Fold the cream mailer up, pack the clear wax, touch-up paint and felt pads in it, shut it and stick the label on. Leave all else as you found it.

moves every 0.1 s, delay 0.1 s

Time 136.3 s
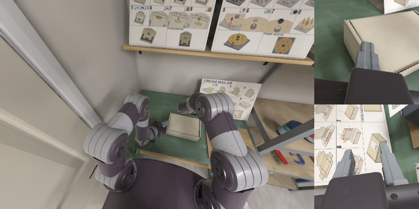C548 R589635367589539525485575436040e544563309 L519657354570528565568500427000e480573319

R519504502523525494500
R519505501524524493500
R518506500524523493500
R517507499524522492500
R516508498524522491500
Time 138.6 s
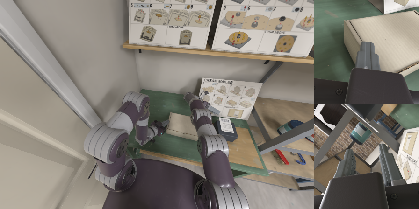C548 R612649364585523453514577563040e559609329 L519655354571528565568500427000e480571319

R539509488
R530503489
R519500491
R508499492
R501499493
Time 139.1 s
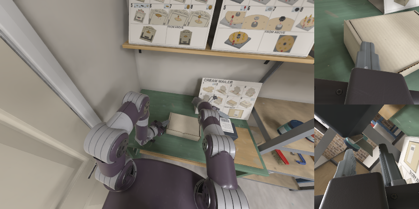C548 R627653359586523453514576563040e566606327 L519655354570528565568500427000e480571319

R499499495
hold
hold
R500500500500500501460
hold
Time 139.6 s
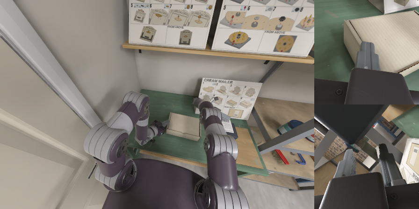C548 R627653357586523454514576563037e566604327 L519655354570528565568500427000e480571319

hold
hold
hold
hold
R500496495
